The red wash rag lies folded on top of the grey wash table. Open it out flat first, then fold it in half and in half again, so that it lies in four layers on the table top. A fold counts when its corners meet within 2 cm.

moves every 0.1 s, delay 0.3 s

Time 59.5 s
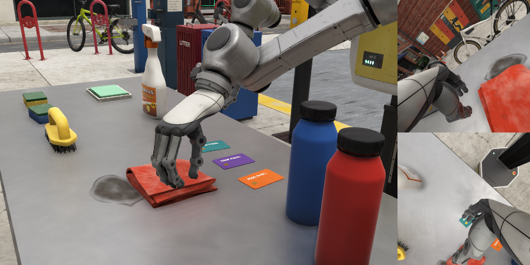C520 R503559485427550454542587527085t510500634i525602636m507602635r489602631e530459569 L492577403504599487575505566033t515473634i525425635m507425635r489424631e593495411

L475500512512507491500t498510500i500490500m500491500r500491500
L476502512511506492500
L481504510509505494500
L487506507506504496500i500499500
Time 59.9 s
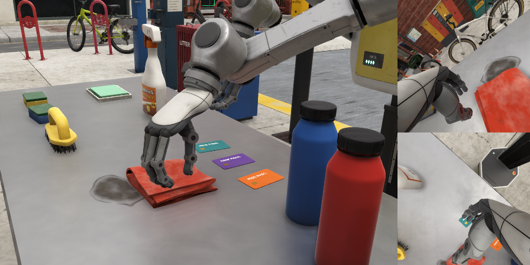C520 R503559485427550454542587527085t510500634i525602636m507602635r489602631e530459569 L487576406510599495578495563044t514479634i525419635m507419635r489419631e590497414

L487504507505504497500r500499500
Re499501498 L490506507504503498500e474545555
L498514506503501498500e481540549
L507520502e489531536
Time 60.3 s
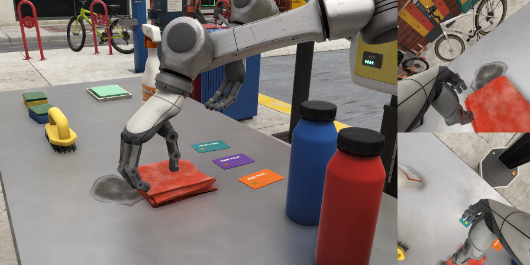C520 R503559485427550454542587527085t510500634i525602636m507602635r489602631e530459569 L480579410519598507581480556054t513484634i525414635m507415635r489414631e581508426

L507511500e494517521
Le497508508
hold
hold
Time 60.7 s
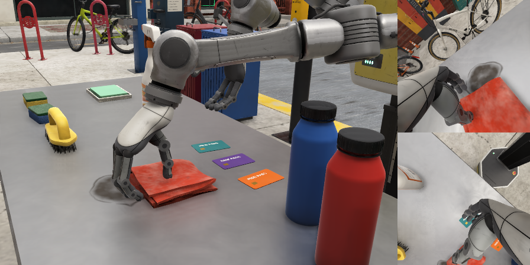C520 R503559485427550454542587527085t510500634i525602636m507602635r489602631e530459569 L477584412522597511581476553054t513484634i525414635m507415635r489414631e573521443

hold
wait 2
L506497500
hold
hold
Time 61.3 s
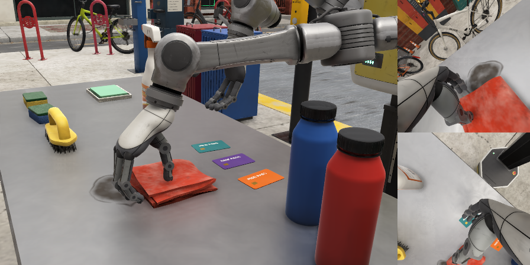C520 R503559485427550454542587527085t510500634i525602636m507602635r489602631e530459569 L477585411522597510581476553054t513484634i525414635m507415635r489414631e573523447

hold
L505499501
Re499502499 L504498501e507494474
L506497503e514485449
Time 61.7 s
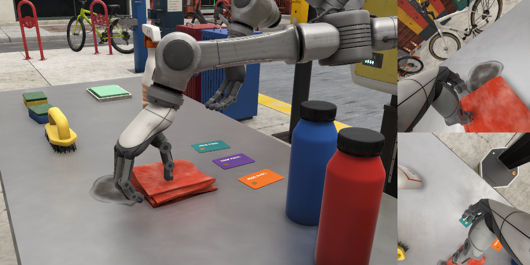C520 R503559485427550454542587527085t510500634i525602636m507602635r489602631e530459569 L477584411522597510581476553054t513484634i525414635m507415635r489414631e572524449

L514499505
L517500506
L515500504
L510499501
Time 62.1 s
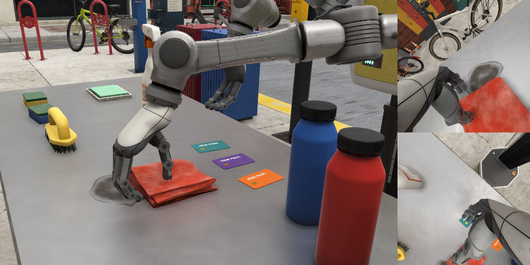C520 R503559486427550453542587527085t510500634i525602636m507602635r489602631e530459569 L477584412522597509581477554054t513484634i525414635m507415635r489414631e575520439

L507499498
L506498495
L506499495
hold
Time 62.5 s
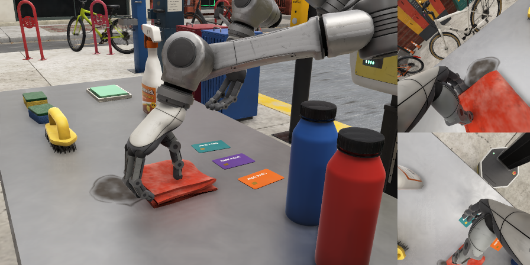C520 R503559485427550454542587527085t510500634i525602636m507602635r489602631e530459569 L482585413521597510581477554054t513484634i525414635m507415635r489414631e581515424

hold
hold
hold
hold
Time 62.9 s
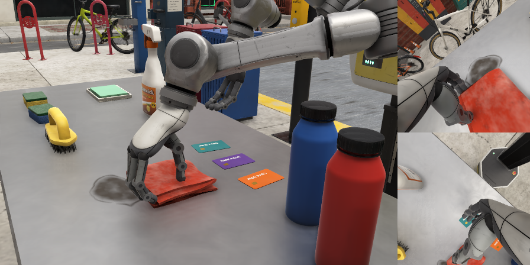C520 R503559485427550454542587527085t510500634i525602636m507602635r489602631e530459569 L483585411521597510581477553054t513484634i525414635m507415635r489414631e583515422

hold
L501499501
hold
hold
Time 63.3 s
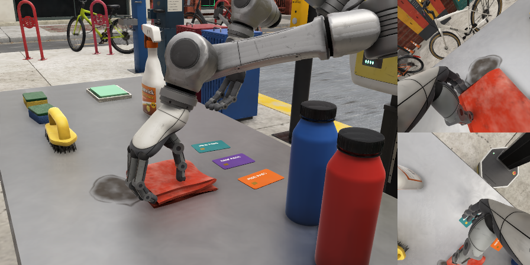C520 R503559485427550454542587527085t510500634i525602636m507602635r489602631e530459569 L483585411522597510581477553054t513484634i525414635m507415635r489414631e583515422

hold
L500498498
L498495497499500500500
L499490500495498504500
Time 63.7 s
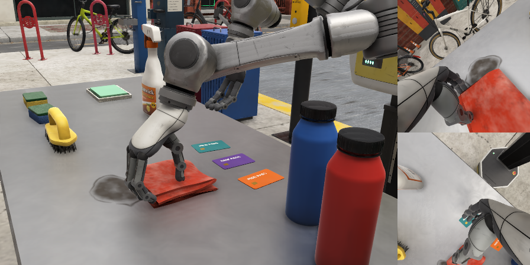C520 R503559485427550454542587527085t510500634i525602636m507602635r489602631e530459569 L483585411522597510581476553054t513484634i525414635m507415635r489414631e582515422

L503484506489495509500
L508479511486494511500
L510479515487495510500e509475490
L507485511492497507500
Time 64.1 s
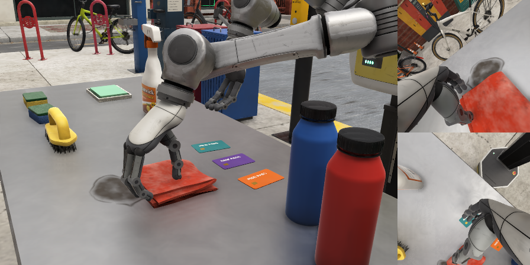C520 R503559485427550454542587527085t510500634i525602636m507602635r489602631e530459569 L481582411518598506581482556054t513484634i525414635m507415635r489414631e582514423

hold
hold
L501500500
L504500498500499500500t500498500i500502500m500502500r500502500
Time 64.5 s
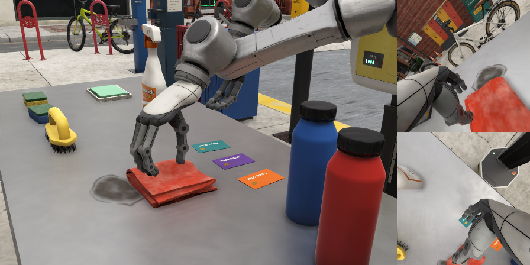C520 R503559485427550454542587527085t510500634i525602636m507602635r489602631e530459569 L483575414506599491578501562054t513484634i525414635m507415635r489414631e587504416

L513501486498496501500t501495500i500505500m500505500r500505500
L522506474496494503500t501492500i500508500m500505500r500508500
L525514469497495502500t501496500i500505500m500505500r500505500
L522521473498498501500t501496500i500505500m500505500r500505500
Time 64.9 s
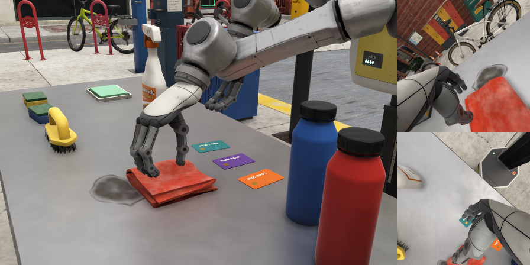C520 R503559485427550454542587527085t510500634i525602636m507602635r489602631e530459569 L484576414506599491578501563052t513483634i525415635m507416635r489415631e587504416

L514524484t501497500i500504500m500505500r500504500e505512492
L506524495500500500500t501496500
L500515504m500501500
L498507507t501491498i499505499m500503499
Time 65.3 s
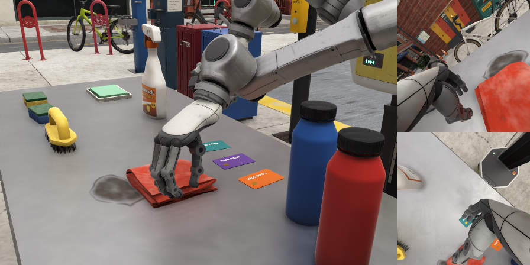C520 R503559485427550454542587527085t510500634i525602636m507602635r489602631e530459569 L492582402504599487574506567038t514477634i525423635m507423635r489422631e593506408

L496501509t500501500i500499500m500501500
L495500508t500501500i500499500m500499500
L495499507t499503501
L496499506m500499500
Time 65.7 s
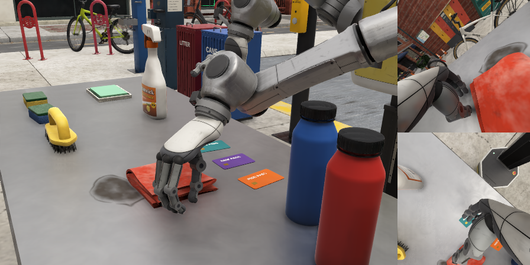C520 R503559485427550454542587527085t510500634i525602636m507602635r489602631e530459569 L492588403504599487574506567027t515470633i525428635m507426635r489425631e593509408

L497499504
hold
hold
hold
